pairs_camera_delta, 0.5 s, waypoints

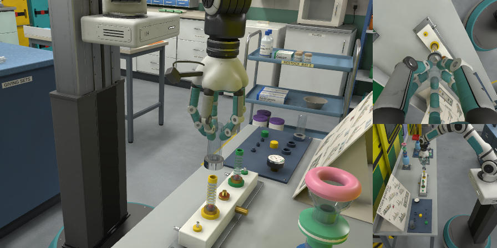R 60 11 722, -4 93 37, 49 -30 82, 23, tips 0 -20 147, 19 -6 147, 11 15 146, -12 15 147, -19 -7 147. Base. Camera 515, 4 -93 -38

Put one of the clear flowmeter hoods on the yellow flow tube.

position x=-2 y=+46 z=+17 rotation rx=+1.2 ry=-19.9 rz=-7.9 grip=-15 thumb thumb_x=+0 thumb_y=+14 thumb_z=-7 index index_x=-21 index_y=+3 index_z=-11 middle middle_x=-9 middle_y=-14 middle_z=-9 ring ring_x=+8 ring_y=-17 ring_z=-10 little little_x=+20 little_y=+6 little_z=-12
